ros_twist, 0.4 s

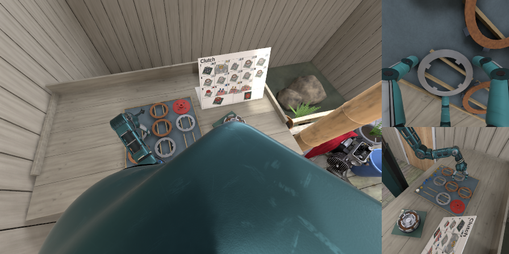R 528 -141 24, 0 0 -100, -84 55 0, 122, tips 0 -70 153, 60 35 152, -60 35 153. Base. Head -53 63. Camera 69 -50 776, 28 -36 -89, -79 -61 0

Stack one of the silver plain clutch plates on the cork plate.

twist: {linear: {x: 0.000, y: -0.001, z: -0.002}, angular: {x: 0.00, y: 0.00, z: 0.00}}
gripper: {position: 0.114}
thumb: {thumb_x: 0.000, thumb_y: 0.010, thumb_z: 0.000}
index: {index_x: -0.009, index_y: -0.008, index_z: 0.000}
middle: {middle_x: 0.010, middle_y: -0.005, middle_z: 0.000}
cmd_vel: {linear: {x: 0.000, y: 0.000}, angular: {z: 0.000}}
head: {pan: 0.00, tilt: 0.00}
